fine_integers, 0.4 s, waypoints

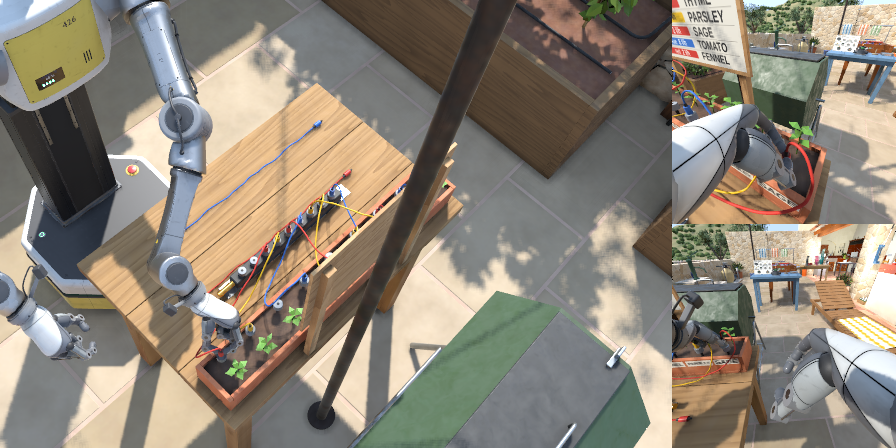R 628 -352 203, 20 54 -82, 94 -34 0, 14, tips 16 30 122, 18 72 123, 7 47 80, -11 44 71. L 831 -160 131, 41 -41 -81, -71 -71 0, 0, tips 18 -39 122, 20 -61 123, 7 -48 67, -11 -46 60. Base. Camera 1230 -450 1708, -25 41 -88, 72 69 11
62783,-35202,20298,-22150,-15567,-6988,1373,1627,2956,12170,1777,7195,12333,714,4703,7977,-1061,4352,7133,83136,-16026,13143,25763,-10670,8293,13,1767,-3856,12242,1988,-6139,12284,694,-4839,6731,-1088,-4640,6007,0,0,0

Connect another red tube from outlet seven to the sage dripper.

62787,-35219,20287,-22148,-15562,-6984,1393,1584,2959,12161,1755,7241,12330,713,4709,7992,-1060,4352,7142,83231,-16063,12109,25909,-10659,7843,44,2167,-6753,10837,2412,-3626,10676,692,-4831,6730,-1089,-4632,6004,1,2,0
